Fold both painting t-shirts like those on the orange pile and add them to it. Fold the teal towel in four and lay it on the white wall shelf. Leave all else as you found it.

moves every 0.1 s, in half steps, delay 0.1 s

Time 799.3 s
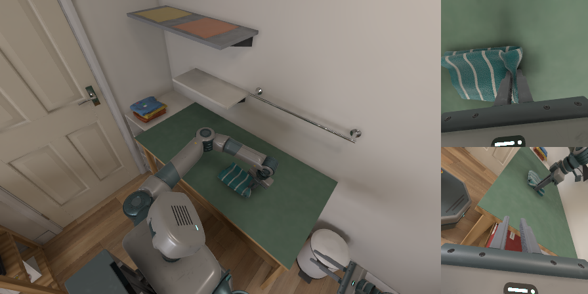C547 R607731309445547569547449572026e603682189 L551745400482597517573524436012e486674426

L491504505500500500494
L493506504500500500495
hold
hold
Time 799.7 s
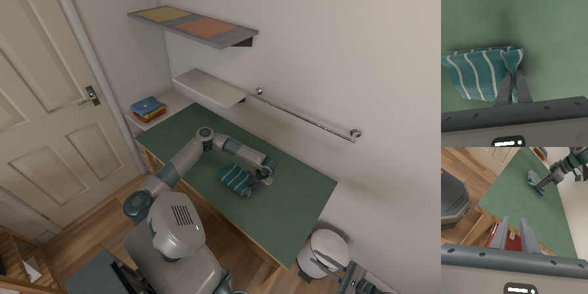C547 R607731309445547569547449572026e603682189 L551745401482597516573524436011e486674426

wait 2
R497496500 L493494504499500499500
R499494499 L493480504497500497500
R500490497503500500500 L490468507495500494500
R503486494504500499500 L490460507492500491500
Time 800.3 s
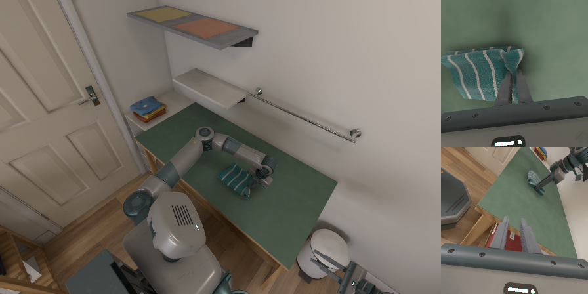C547 R607730309445547569547449572026e603682189 L550744401483597515573523436011e484673427

R505484490507502499500 L490456507491500490500
R508480488509502498500 L490454507489500488500
R509476486509502498500 L487452509489500488500
R511472485510502499500 L484450512488500487500
